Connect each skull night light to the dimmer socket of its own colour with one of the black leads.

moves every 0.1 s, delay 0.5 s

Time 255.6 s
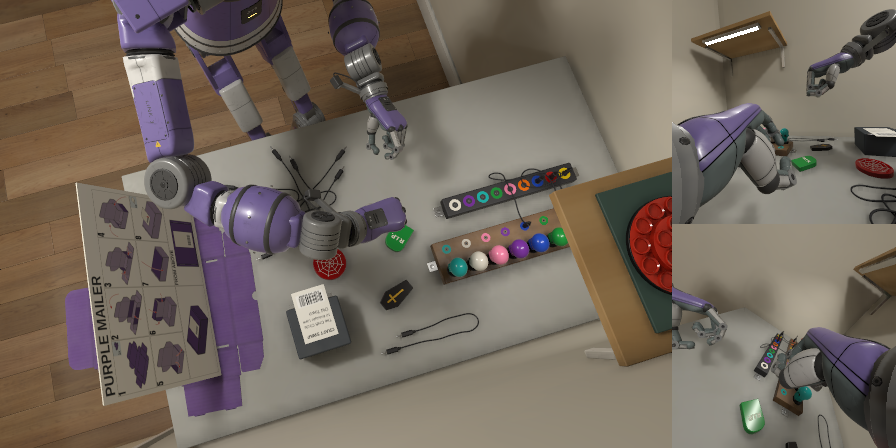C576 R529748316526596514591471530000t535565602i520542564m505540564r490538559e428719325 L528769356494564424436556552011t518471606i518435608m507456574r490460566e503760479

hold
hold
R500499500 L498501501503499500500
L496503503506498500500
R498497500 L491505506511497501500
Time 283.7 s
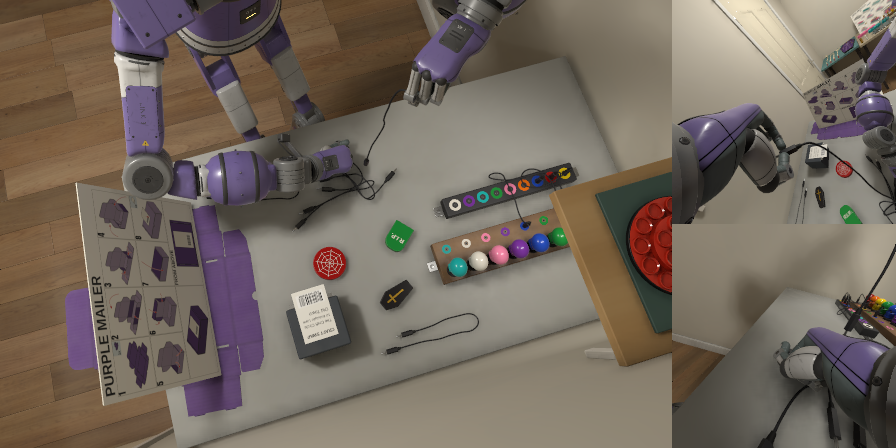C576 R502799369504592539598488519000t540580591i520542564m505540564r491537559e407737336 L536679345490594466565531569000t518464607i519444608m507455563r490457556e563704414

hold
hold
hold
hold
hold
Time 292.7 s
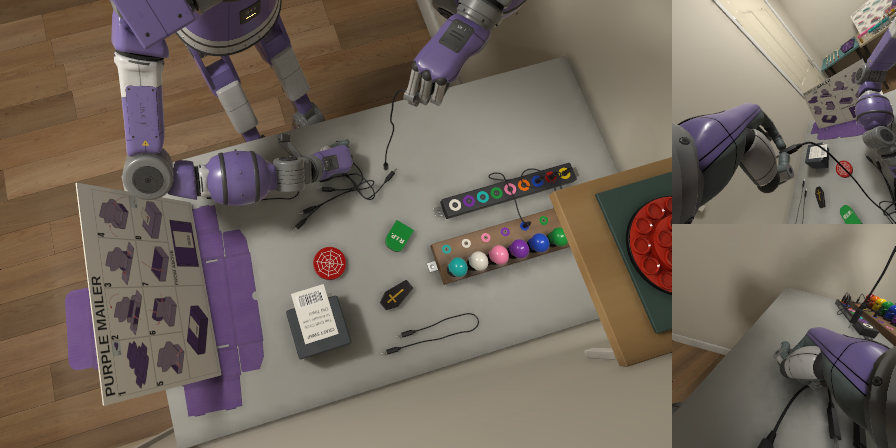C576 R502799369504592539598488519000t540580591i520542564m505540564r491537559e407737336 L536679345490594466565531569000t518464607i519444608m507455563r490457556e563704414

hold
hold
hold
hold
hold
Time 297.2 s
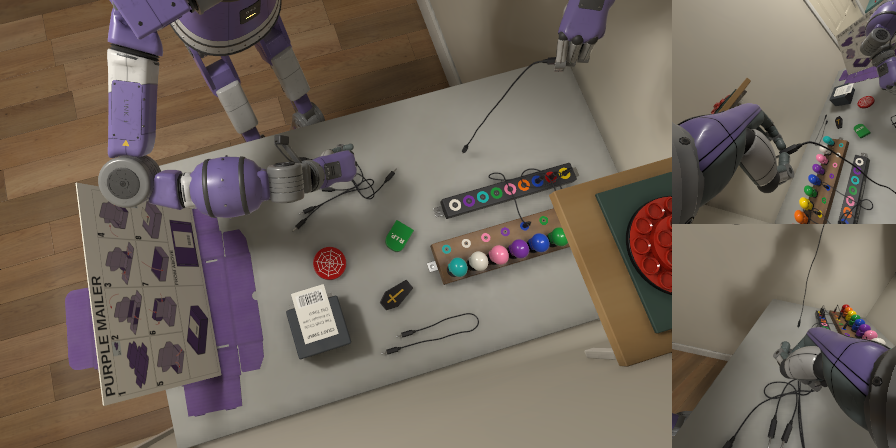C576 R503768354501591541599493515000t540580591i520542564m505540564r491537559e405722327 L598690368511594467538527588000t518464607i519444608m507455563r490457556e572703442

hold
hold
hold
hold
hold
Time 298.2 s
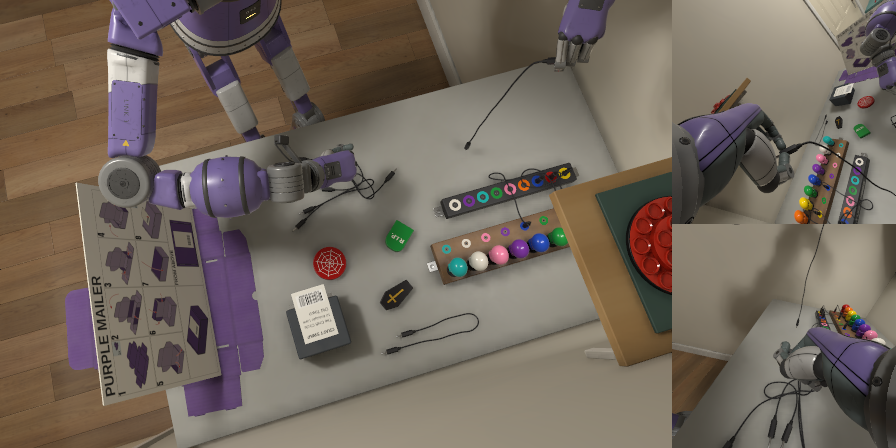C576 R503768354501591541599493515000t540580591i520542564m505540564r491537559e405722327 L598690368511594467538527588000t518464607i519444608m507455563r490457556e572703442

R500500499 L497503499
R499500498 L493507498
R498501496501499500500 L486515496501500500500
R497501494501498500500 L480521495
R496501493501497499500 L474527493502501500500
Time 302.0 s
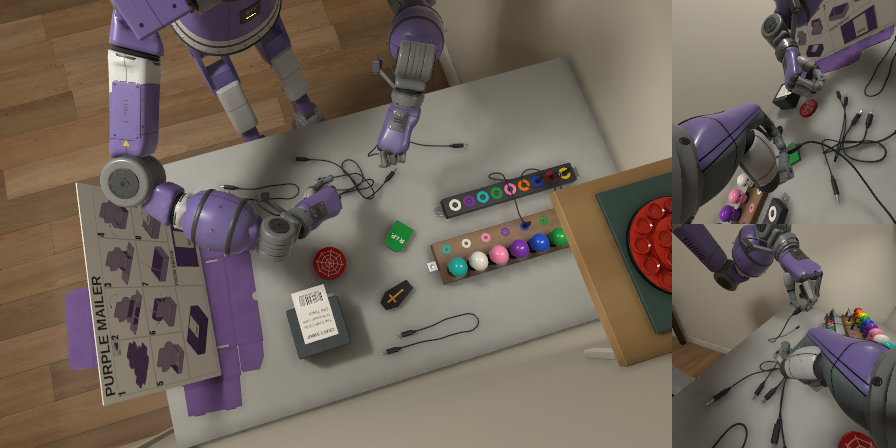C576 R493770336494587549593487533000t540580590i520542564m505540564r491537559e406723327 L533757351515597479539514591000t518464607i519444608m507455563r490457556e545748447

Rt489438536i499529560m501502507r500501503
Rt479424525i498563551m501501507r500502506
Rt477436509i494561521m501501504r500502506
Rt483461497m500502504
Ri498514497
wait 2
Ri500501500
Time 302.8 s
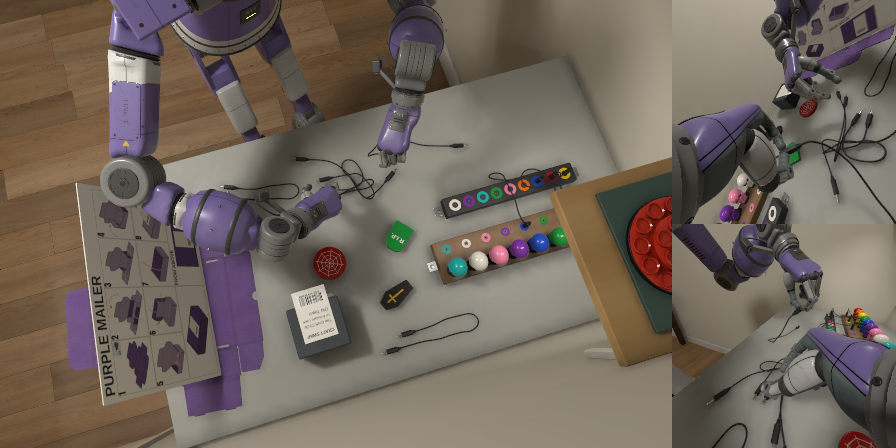C576 R493770336494587549593487533047t524505627i517591627m506542571r491539564e406723327 L533757352515597479539514591000t518464607i519444608m507455563r490457556e545748447

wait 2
R503498502498500498500t500507502i500497501 L502500500499500503500
R508495504495500495500t500513502i500493502 L505500501498499506500
R515491509491500491500t500516501i500488501e496496499 L508501502497498511500
R522487513487501487500i500489500 L511502502495498516500
R527482517485501485500t500509499 L514502502494498520500
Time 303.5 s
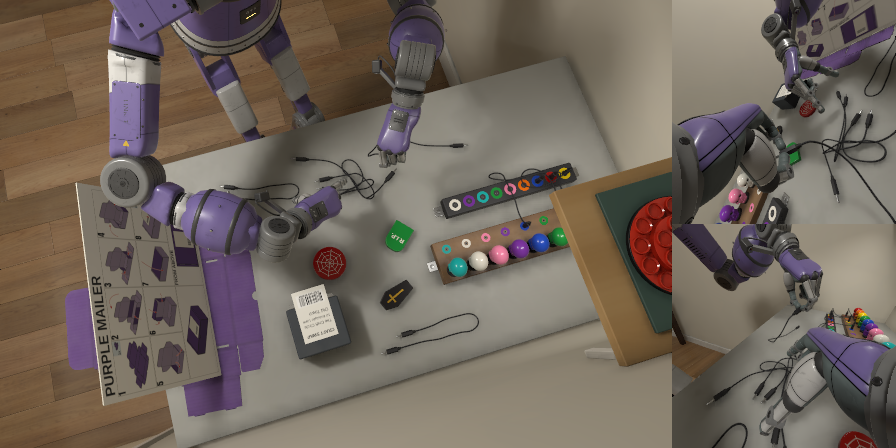C576 R493770336494587549593487533072t515488623i515605624m506544574r491540566e406723327 L533757351515597479539514591000t518464607i519444608m507455563r490457556e545748447

R531480520483500484500t499510500i499492500 L516502503494497522500
R533478521482500483500t500514500i500488500 L517502503494497523500
R534477522482500482500t500513500i500488500 L517503503493497523500
R534477522483500482500t500510500i500490500 L517503503493496523500
R534478522483500483500t500508500i500489500 L516503503494496523500
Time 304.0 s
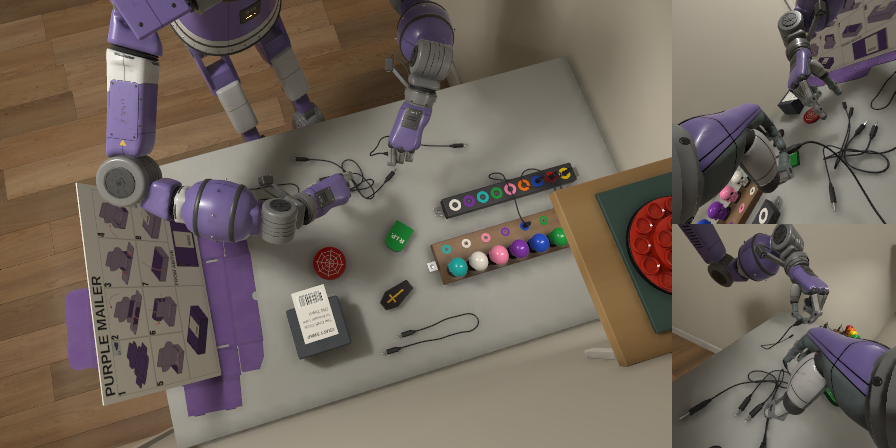C576 R503765341511594532590477536047t515505624i516590625m506544574r491540566e405722327 L537758352492596472532529590000t518464607i519444608m507455563r490457556e545748453

R535479522482501483500t500508500i500489500 L517504503493497524500
R535481520482501482500t500502499i500494499 L517504503493497525500
R535484518482500482500t500499500i500498500 L518505503493497527500
R535487516482500482500t500499500i500498500 L519505503492496528500
R531495510485501485500t501507499i501492499m500500499r500500499 L517505503492496526500
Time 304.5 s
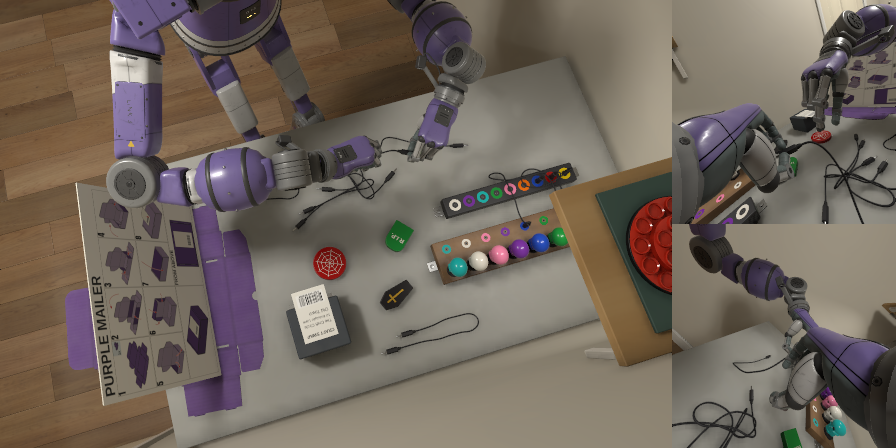C576 R522753351540592501581464546022t515522625i515575626m506544574r491540566e411724327 L544759353456581460509548587000t518464607i519444608m507455563r490457556e541751457

R526502504489501489500t500501500i500498500m500500501r499500500 L514505502494497523500
R518507500494500494500t500502500i500497500m500500501 L510504501496498517500
R511508497t500507498i500493498m500500498r500500499 L506502501497499510500
R506505498499500500500t499501500i499501500m499500500r500500501
R502502499m500500501 L500500500500500501500
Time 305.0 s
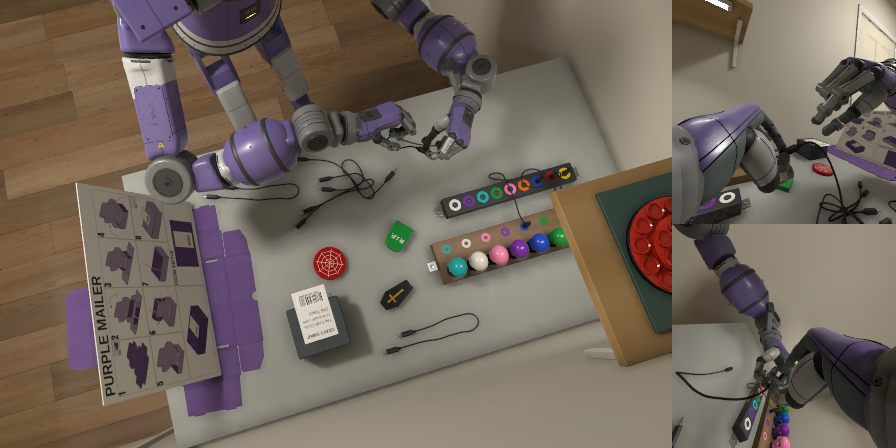C576 R541745359565572475569457558014t515526624i516566625m506544574r491540566e424735334 L553760354428545448478557579000t518464607i519444608m507455563r490457556e535755452

Rt500496501m500500501r500500501
Rt500498501
hold
Ri500501500
hold
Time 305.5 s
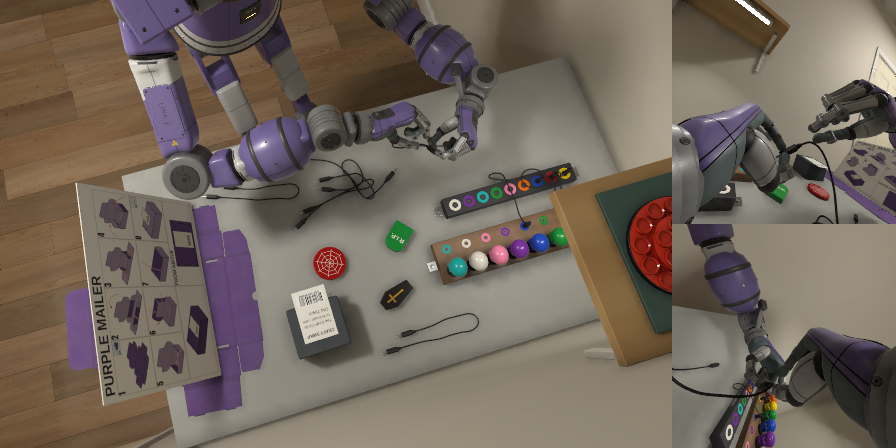C576 R547747358569567471567457561009t515530624i515563625m506543574r490540566e428737337 L555760355422529444466555576000t518464607i519444608m507455563r490457556e533756449

hold
R501502499502500499500
R503504498504501499500
R506508495507502498500
R509510494510503497500
R511514495511503497500
R510515498510502498500
R507513501506501499500
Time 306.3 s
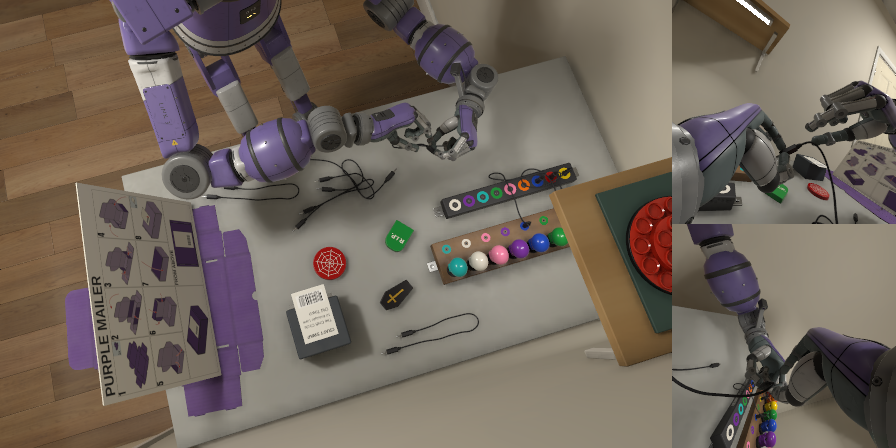C576 R548748358569567472567455559012t515527625i515566625m506544574r490540566e428737337 L555760355422529445466555576000t518464607i519444608m507455563r490457556e533756449

R504508503
R502504503
hold
hold
hold
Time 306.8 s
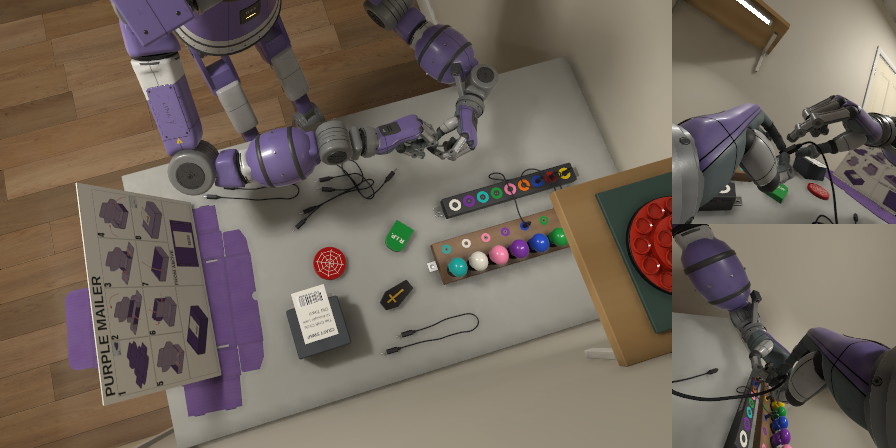C576 R552755356571568481567444548012t515527625i515566625m506544574r490540566e430741341 L555760355422529445466555576000t518464607i519444608m507455563r490457556e533756449

hold
Rt500506500i500496500
hold
Rt500506500i500495500
Rt500505500i500495500
Rt500505500i500495500
Rt500505500i501495500
Rt500502500i500499500
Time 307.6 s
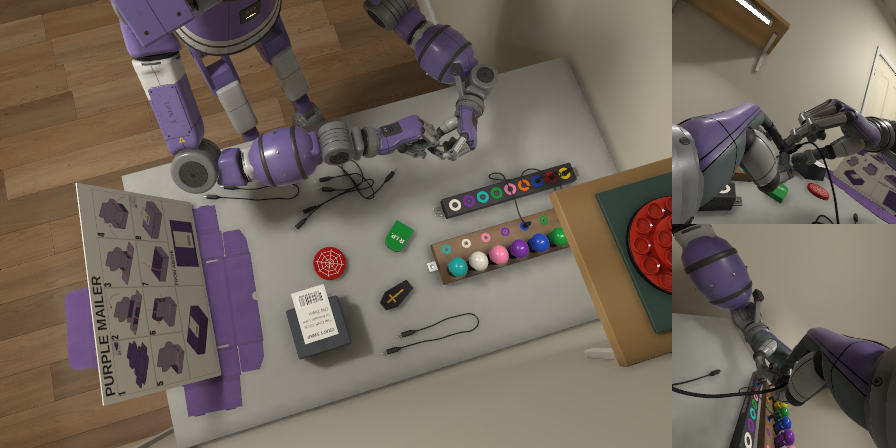C576 R553756357571568481567444548009t515530625i515564625m506544574r490540566e430742341 L555760355422529445466555576000t518464607i519444608m507455563r490457556e533756449

Rt501508497i502492497m500500499r500500499
Rt501515495i502485495m500500497r500500497
Rt502520493i503481493
Rm500500497r500500497
Rm500500497r500500497
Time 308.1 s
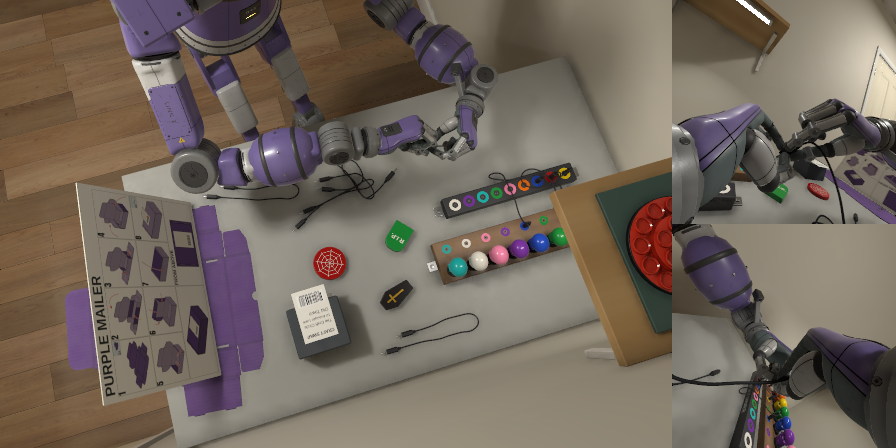C576 R553756357571568481567444548000t515536625i516559626m506543574r490540566e430742341 L555760355422529445466555576000t518464607i519444608m507455563r490457556e533756449

Rm500500497r500500497
Rm500500497r500500497
hold
Rm500500497r500501497 Lt500496498i501505496
Lt501500500i500501500
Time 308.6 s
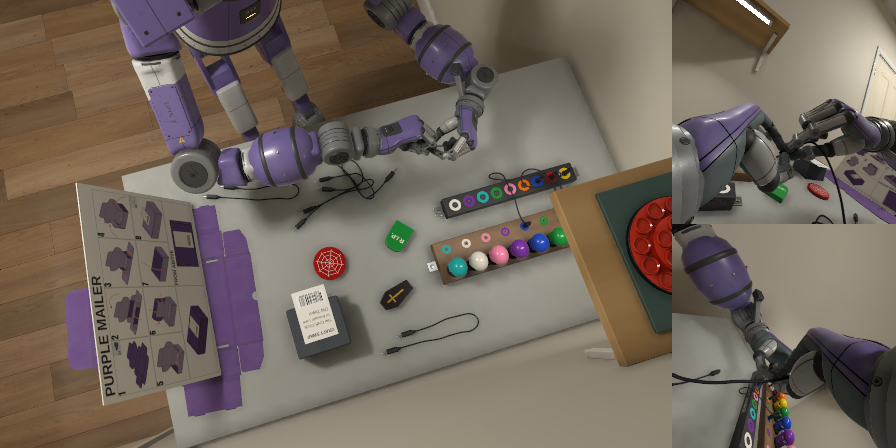C576 R553756357571568481567444548000t515538625i516557626m506544570r490540562e430742341 L555760355422529445466555576000t518464607i519444608m507455563r490457556e533756449

Lt500501500i500499500
Rm500500497r500501498 Lt500502500i500498500
Lt500503500i500497500
Lt500503500i500497500
Ri503481493m500501499r500501499 Lt500506500i499493500m500501504r500502504
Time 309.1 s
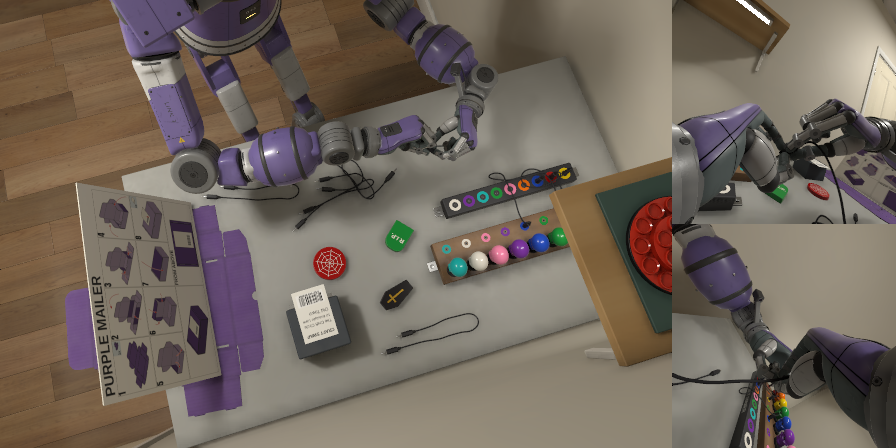C576 R553756357571568481567444548000t515538625i516557626m506544566r490541558e430742341 L555760355422529445466555576000t518465607i519444608m507455563r490457556e533756449

Lt500504500m500500506r500501505
Lm500500506r500501505
Lm499500506r500501505
Lm499501505r500501505
Lr500501504
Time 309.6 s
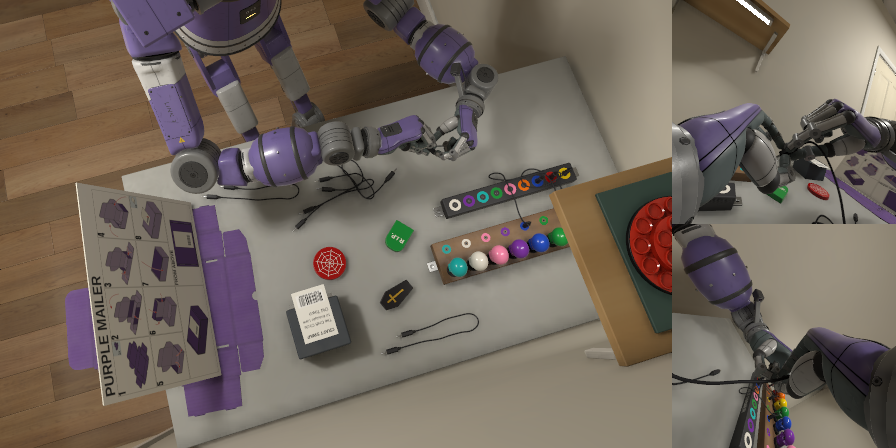C576 R553756357571568480567444548000t515538625i516557626m506544563r490542556e430742341 L555760355422529445466555576006t518469607i518440608m507456564r490457556e533756449

Lt499500500m500500502
hold
L504501501
L509502502
L519505505501500499500
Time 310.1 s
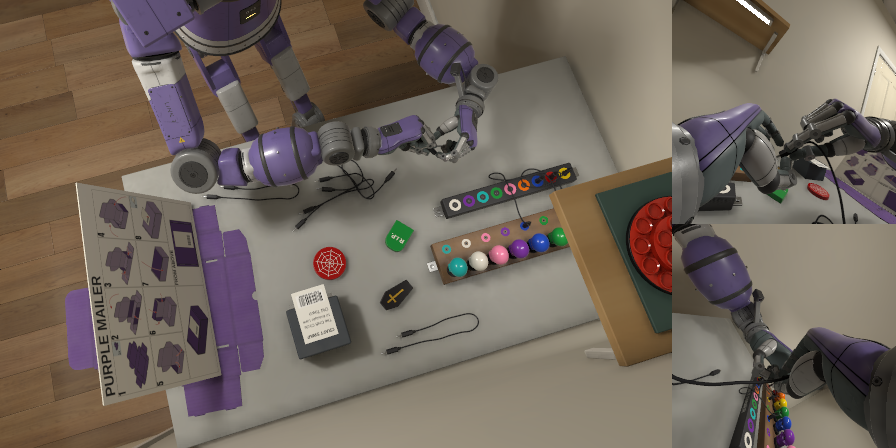C576 R553756357571568481567444548000t515538625i516557626m507545563r490543556e430742341 L555760355422529445466555576010t518471607i518435608m506457573r490459565e533756449

L530509508502499498500
R500500500501501500500 L536511512506499493500
R499501499 L535512514511499485500
R498501499501502500500 L530512514515499479500
R497501499502503501500 L523511514517499477500
R497501500503504501500 L519510514519499476500
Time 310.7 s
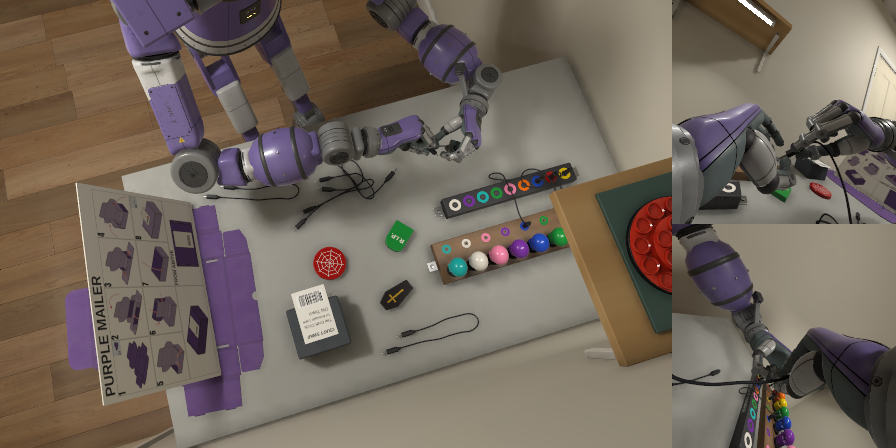C576 R553756357571568480567444548000t515538625i516557626m507545563r490543556e430742341 L561762356422530445467555577011t517471607i518435608m506456574r490459566e538753447

R497500499503504501500 L515512513519499476500
R497502498503505501500 L512513512519499475500
R496502497503505501500 L509514512519499475500
R496502498503505501500 L507515511518499476500
R495502498503505502500 L506517510518499476500
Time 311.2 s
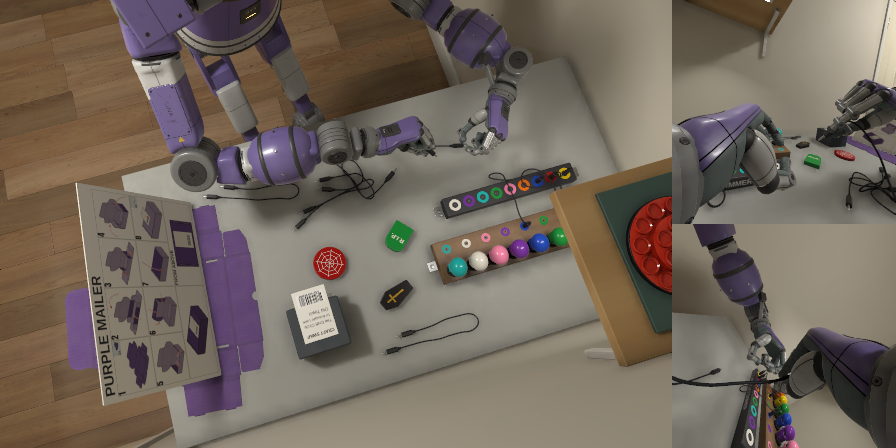C576 R552756356569569480569443544000t515538625i516557626m507545563r490543556e429745344 L577769364438564455481544588011t517471607i518435608m506456574r490459566e549745453

R495502497503506502500 L504521508517499478500
R496501497503506501500 L503523506514499482500
R497501499503505501500 L502522503509499487500
R498501499502503501500 L501517502504500494500
R498501499501502501500 L500512501
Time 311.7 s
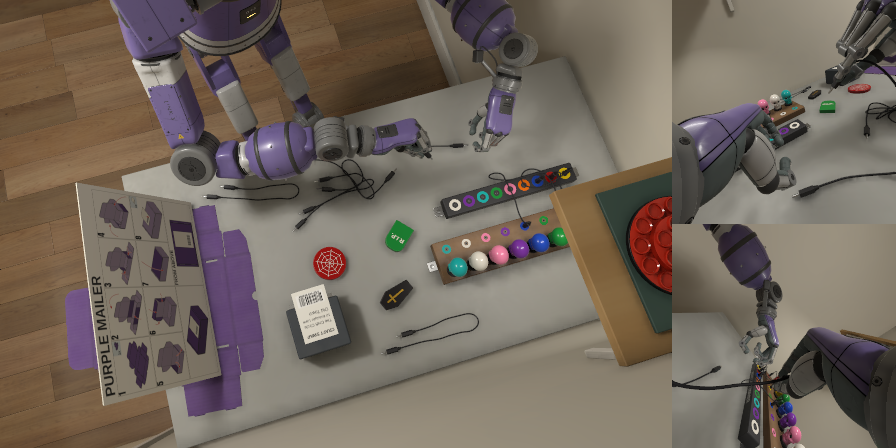C576 R550757355566572478574442534000t515538625i516557626m507545563r490543556e428749350 L585778371476596482494517598011t517471607i518435608m506456574r490459566e553740462

hold
R500500500
hold
hold
hold
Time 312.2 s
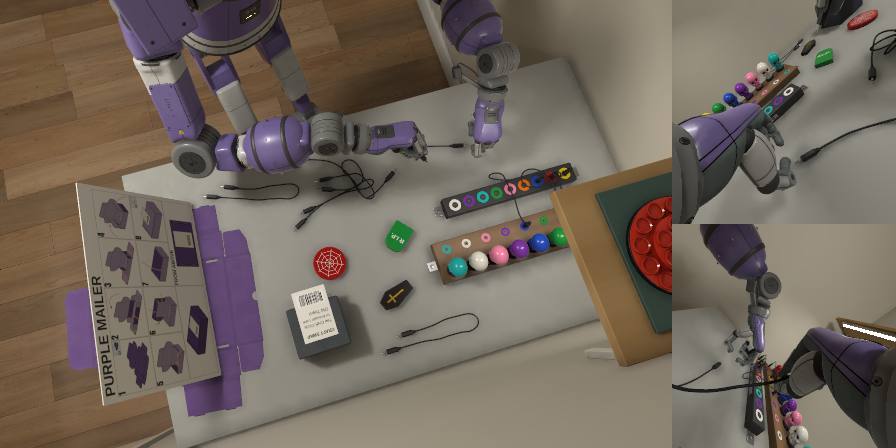C576 R548758354562574476578443525000t515538625i516557626m507545563r490543556e427753354 L587789374500600500495500600011t517471607i518435608m506456574r490459566e552740463

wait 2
L498502500
L496505500
L493508501
L490510501
L490513501
L494515501
L497512501
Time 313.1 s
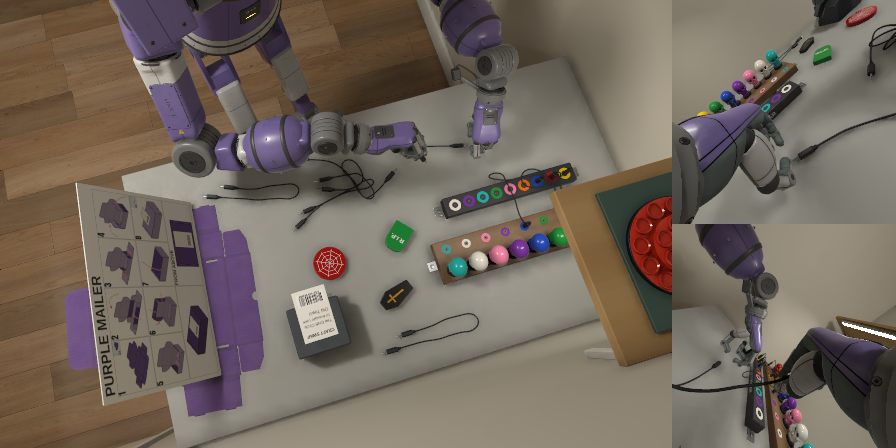C576 R548758354562575476578443525000t515538625i516557626m507545563r490543556e427753354 L586790374500600500495500600011t517471607i518435608m506456574r490459566e552741463

L499507500
hold
L500501500
hold
hold
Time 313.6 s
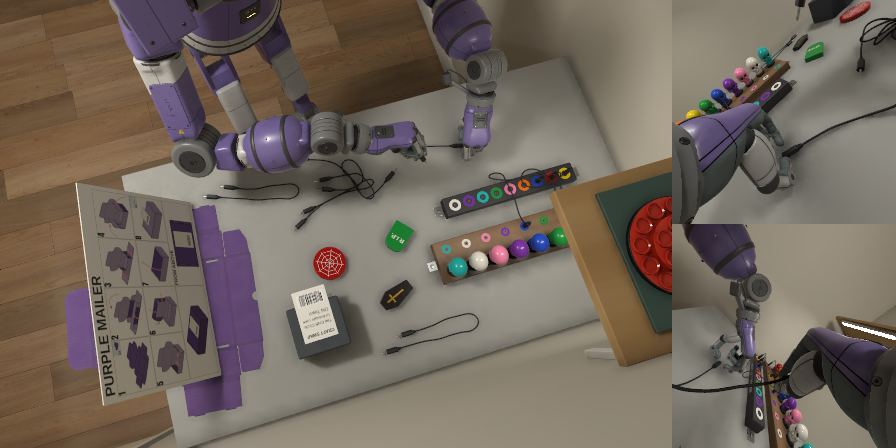C576 R548758354562575476578443525000t515538625i516557626m507545563r490543556e427753354 L582796375500600500495500600011t517471607i518435608m506456574r490459566e549743464

L500501500t500495500i500505500
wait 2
Li500505500
Lt500499500
Lt500498500i500505500
Lt500501499i500501499
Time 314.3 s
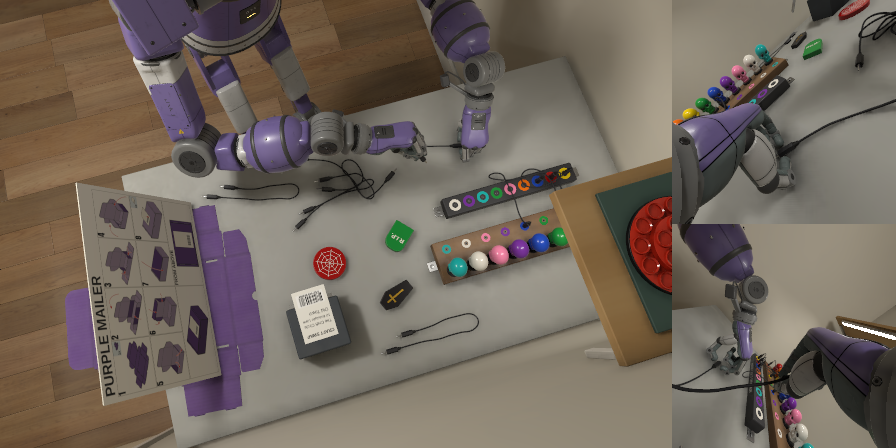C576 R548758354562575476578443525000t515538625i516557626m507545563r490543556e427753354 L582797375500600500495500600006t517468607i518439608m506456574r490459566e549743464

Lt501497498i501504498m500500499r500500499
Lt501493496i501506496m500500497r500500497
Lt501492496i501507496
Lt501494498i501506498m500500497r500500497
Lt500498499i500503499m500500497r500500497
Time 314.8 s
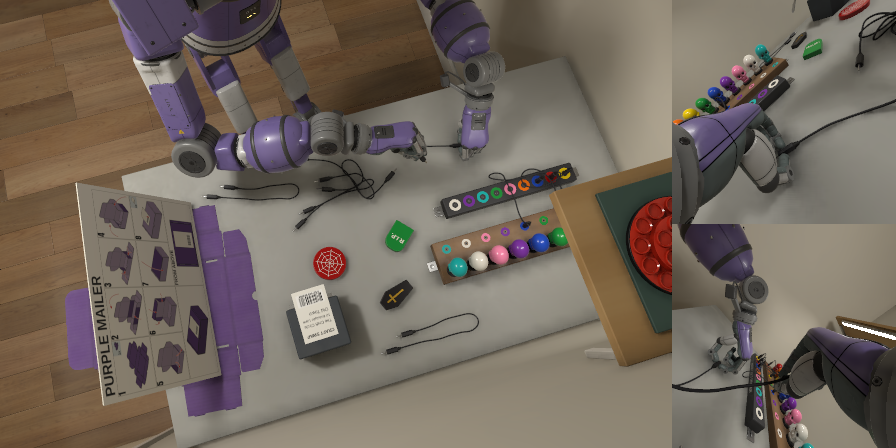C576 R548758354562575476578443525000t515538625i516557626m507545563r490543556e427753354 L582797374500600499495501600002t517466607i518443608m506456574r490459566e549743464

Lm500500497
Lr500499499
hold
R499500500501500500500 L500497500
R498499498501501500500 L500491500
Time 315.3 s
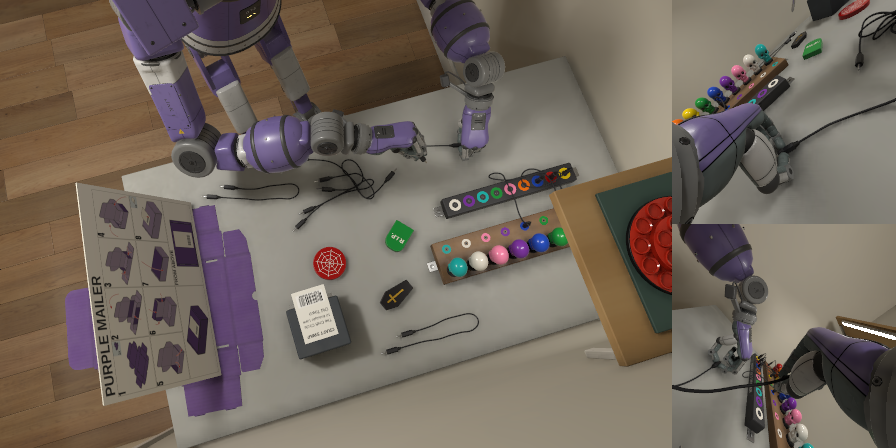C576 R548758354562575476578443525000t515538625i516557626m507545563r490543556e427753354 L582797375500600500495500600000t517465606i519443607m506456570r490459562e549743464

R495498495502504501500 L498480498
R490497491504509502500 L494467495499499500500t501496499i501504499
R485495487506513503500 L486459490497499500500i501505498
R480493482507516504500 L477455483494498500500t501495499i501506498m500500499r500500499
R478492479508517504500 L469457477493498500500t500494498i501507497r500500498
R478493480508517504500 L465460474493498500500t500493497i501507496m500499498
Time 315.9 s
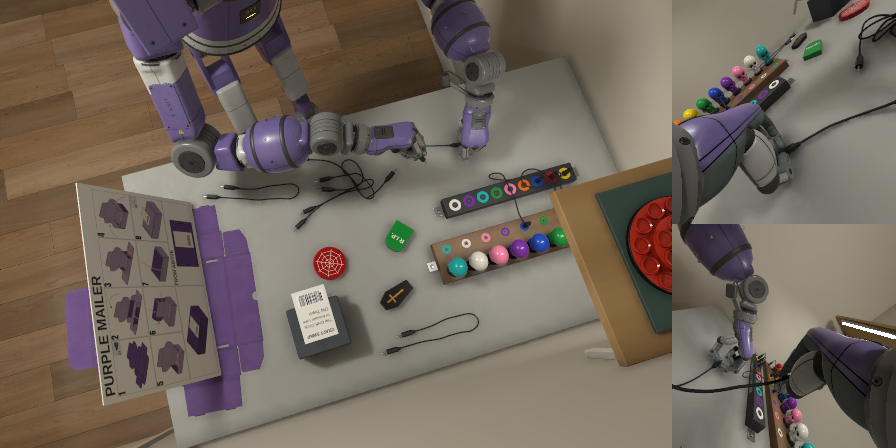C576 R547758354562575476579443523000t515538625i516557626m507545563r490543556e426753355 L582795375500600500495500600000t517465605i519444607m506456568r490458561e550742464

R480493481507516504500 L463462473492498500500t500492496i501508495m500499498r500499498
R480493481507516504500e500502505 L461463472492498500500t501491496i502509495m500499498
R481494483507515503500e499498496 L465466474493498500500
R483494484506514503500e500497493 L470468477493498500500t501490495i502510494m500500498r500499498
R488496487504510503500 L478476484494499500500
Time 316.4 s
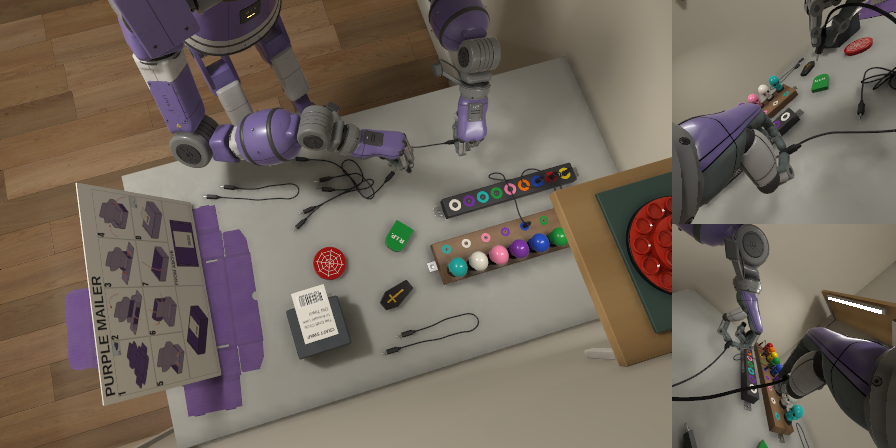C576 R537755345550582472584446495000t515538625i516557626m507545563r490543556e424758364 L571773366501600491492509599000t518465606i519444608m506456567r490458559e551742463

R493497492503506502500 L486484490496499500500
R496498496502504501500 L493491495
hold
R500500500
hold
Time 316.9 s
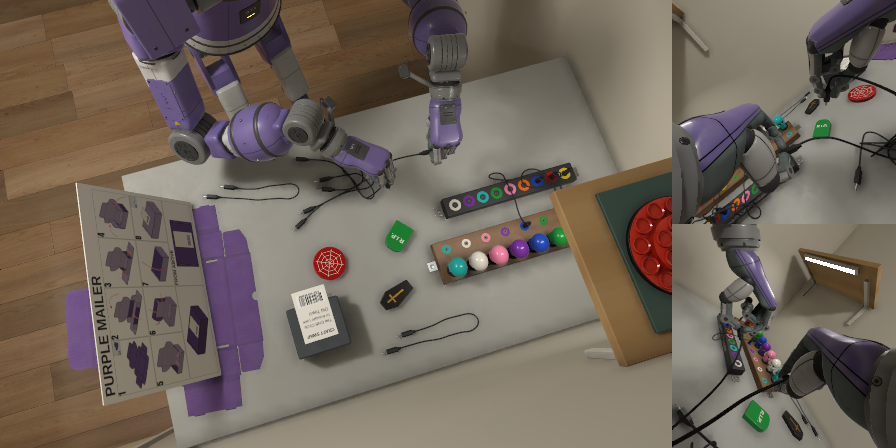C576 R527752336537588470582454466000t515538625i516557626m507545563r490543556e424758363 L553754352502597478488522597000t518465606i519445608m506455564r490457557e548746453

hold
hold
hold
hold
hold
hold
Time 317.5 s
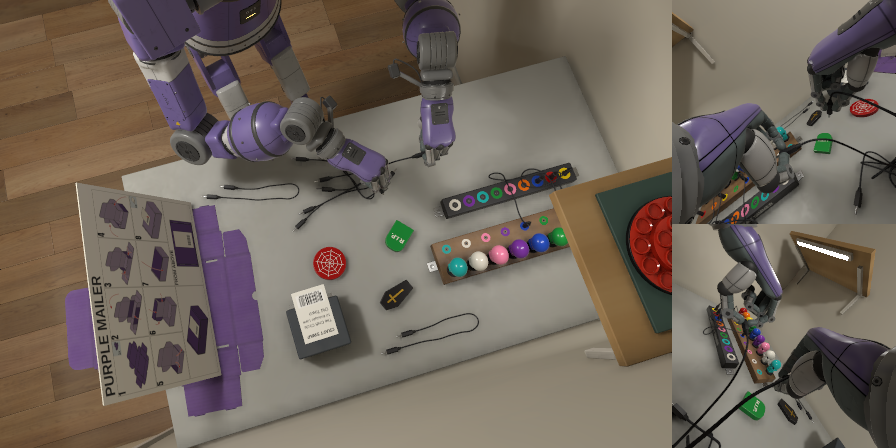C576 R525752334535589471581456461000t515538625i516557626m507545563r490543556e425758364 L550751350502597475487525596000t518465606i519445608m506455563r490457556e548746451

hold
B501502501
B504505504
B508510508
B511515513
R502501500 B515520517
B518524520
Lt500491496 B521528523
B523531526
B525534528
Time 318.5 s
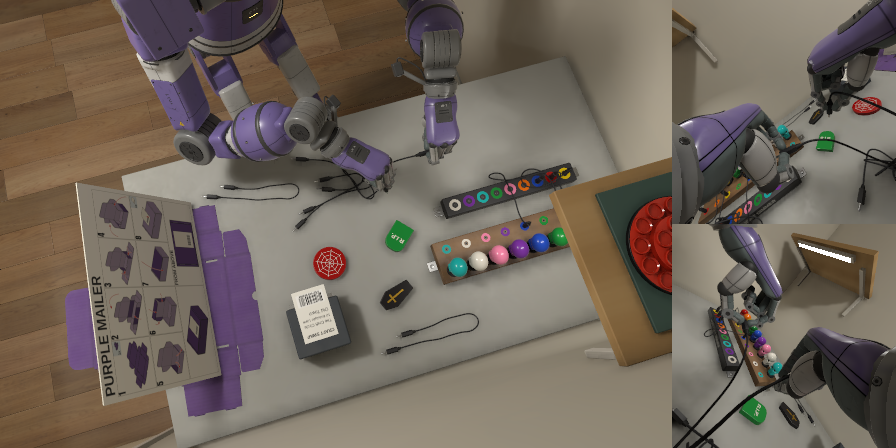C576 R530751335535589471581456462000t515538625i516557626m507545563r490543556e431758363 L555751352502597476485525596000t518465606i519445608m506455563r490457556e552746453

B527536531
B528538532
B528539532
B529539532
B528538532
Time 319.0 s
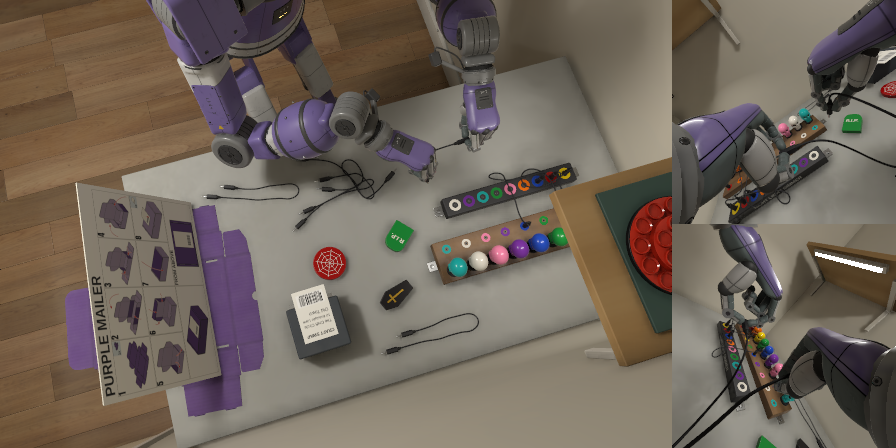C576 R556752342537589474584456469000t515538625i516557626m507545563r490543556e456758362 L579751361504597476477525594000t518465607i519445608m506455563r490457556e569746462

B527537531
B525534529
B524532527
B521528523
B519525521
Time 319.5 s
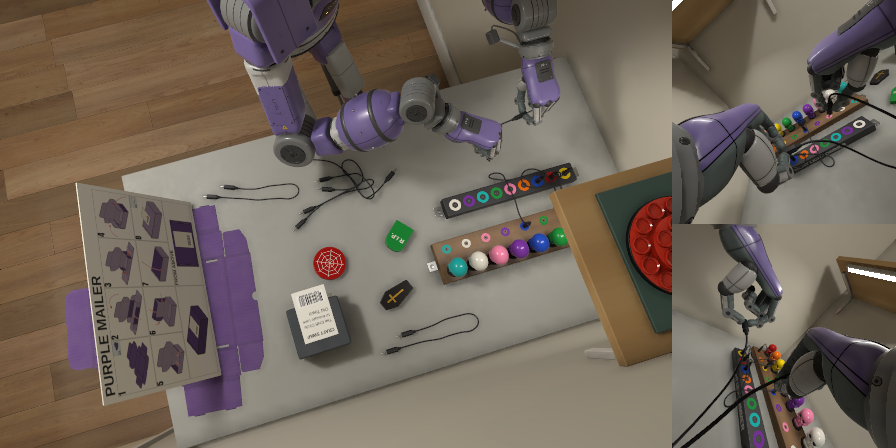C576 R592752356540589479587456479000t515538625i516557626m507545563r490543556e491758363 L613751377507597476466525591000t518465607i519445608m506455563r490457556e590746476

B516521518
B512517514
B508512510
B505507506
hold
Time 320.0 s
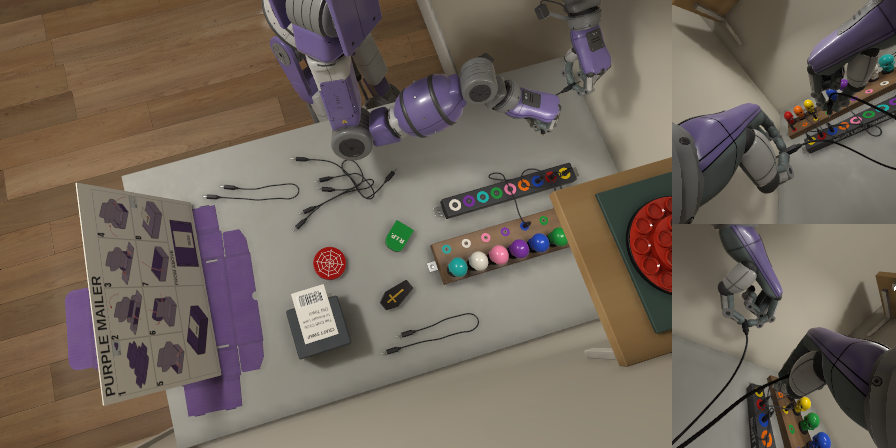C576 R620752371542589483589456488000t515538625i516557626m507545563r490543556e518758368 L639751394509597477458525587000t518465607i519445608m506455563r490457556e606746490

hold
hold
hold
hold
hold
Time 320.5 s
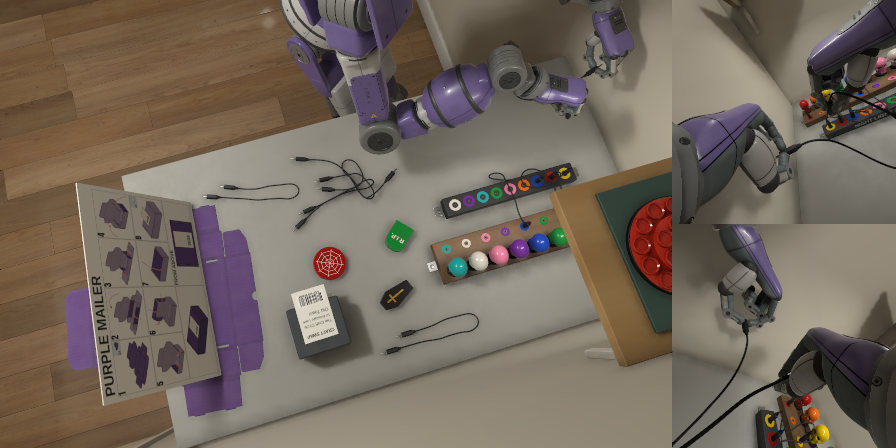C576 R631752378543589484589456492000t515538625i516557626m507545563r490543556e527758370 L649751402510597477454525585000t518465607i519445608m506455563r490457556e611746495

hold
hold
hold
hold
hold
